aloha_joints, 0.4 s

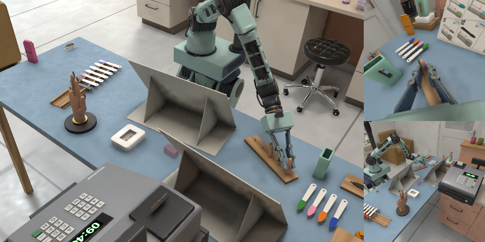R joints -50 51 23 109 32 -40 146, 335 613 55, 49 65 -58, 80 -60 0, 16. Torso joints 330. Base. Camera 1279 861 998, -61 -46 -65, -62 78 2
[-0.871, 0.882, 0.407, 1.897, 0.563, -0.691, 2.550, 0.12, 0.330, 0.000, 0.000, 0.000]

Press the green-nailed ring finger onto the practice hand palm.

[-0.870, 0.842, 0.410, 1.908, 0.592, -0.669, 2.532, 0.06, 0.330, 0.000, 0.000, 0.000]
